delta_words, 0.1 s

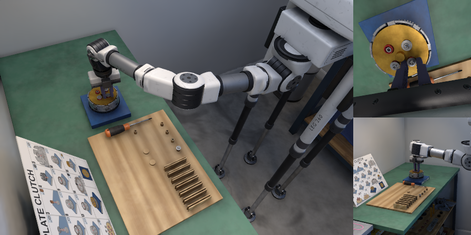R -223 828 765, 1 100 0, 93 -1 37, 19. Base. Camera 933, 5 78 62, 100 -7 0

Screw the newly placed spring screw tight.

R near 1 tipleft 1 open 15 B500500500
